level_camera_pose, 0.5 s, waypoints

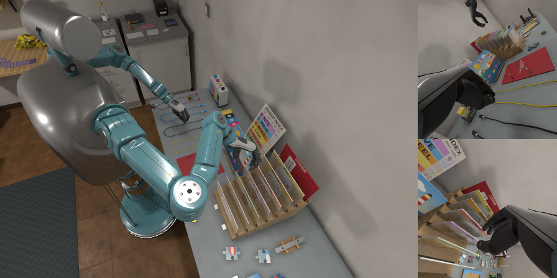R 152 699 391, 13 89 -44, 99 -12 5, 26, tips 15 26 124, 21 67 125, 4 68 126. L -132 899 795, 32 93 -19, -80 37 47, 0, tips 15 -41 124, 21 -51 125, 4 -49 125. Base. Camera 1020, 1 80 59, 100 -1 0
R538675348513589456599488505026t500500500i500500500m500500500 L467725449532593481420537547000t500500500i500500500m500500500 B500500500

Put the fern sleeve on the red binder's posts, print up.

R537685356490599497594510532026m500500499 Lt501496499i500502499
